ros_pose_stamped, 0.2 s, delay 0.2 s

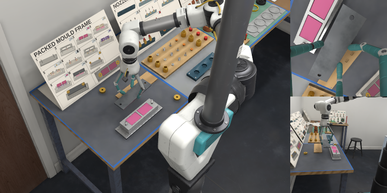R 503 -227 891, 0 0 -100, 100 2 0, 59, tips 0 -45 199, 25 17 199, -26 18 198. Base. Camera -283 517 2182, 43 -46 -78, -72 -69 1
pose: {position: {x: 0.5030, y: -0.2273, z: 0.8906}, orientation: {x: 0.699, y: 0.716, z: 0.000, w: 0.001}}
gripper: {position: 0.0592}
thumb: {thumb_x: 0.0000, thumb_y: -0.0454, thumb_z: 0.1993}
index: {index_x: 0.0255, index_y: 0.0171, index_z: 0.1986}
middle: {middle_x: -0.0262, middle_y: 0.0183, middle_z: 0.1984}
base: {forward: 0.0000, left: 0.0000, turn_left: 0.000}

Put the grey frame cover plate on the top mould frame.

pose: {position: {x: 0.4453, y: -0.1981, z: 0.8916}, orientation: {x: 0.706, y: 0.708, z: -0.002, w: -0.002}}
gripper: {position: 0.0437}
thumb: {thumb_x: 0.0000, thumb_y: -0.0240, thumb_z: 0.1961}
index: {index_x: 0.0230, index_y: 0.0017, index_z: 0.1963}
middle: {middle_x: -0.0240, middle_y: 0.0038, middle_z: 0.1964}
base: {forward: -0.0001, left: 0.0001, turn_left: 0.000}
